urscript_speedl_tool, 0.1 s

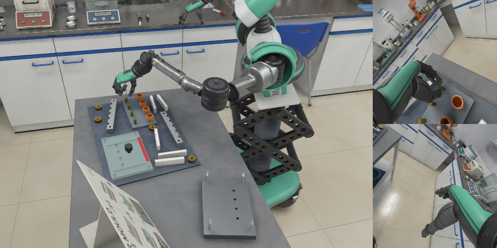R 47 638 1676, 0 100 0, -100 0 2, 96, tips 15 -12 123, 21 106 124, 4 106 125, -13 107 122, -28 104 102. L -248 774 1213, -9 100 2, 98 9 -16, 25, tips 15 -27 125, 24 -67 125, 6 -67 125, -10 -40 66, -21 -39 59. Base. Camera 844, 2 61 79, 100 -3 0

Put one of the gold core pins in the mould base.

speedl(in_tool([0.000, 0.000, 0.000, 0.00, 0.00, 0.00]), a=5) # right
rq_move(0) # right
set_thumb([0.000, 0.000, 0.000]) # right
set_index([0.000, 0.000, 0.000]) # right
set_middle([0.000, 0.000, 0.000]) # right
set_ring([0.000, 0.000, 0.000]) # right
set_little([0.000, 0.000, 0.000]) # right
speedl(in_tool([-0.005, 0.009, 0.060, 0.00, 0.00, 0.00]), a=5) # left
rq_move(189) # left
set_thumb([0.000, 0.000, 0.000]) # left
set_index([0.000, 0.000, 0.000]) # left
set_middle([0.000, 0.000, 0.000]) # left
set_ring([0.000, 0.000, 0.000]) # left
set_little([0.000, 0.000, 0.000]) # left
set_base([0.000, 0.000, 0.00])
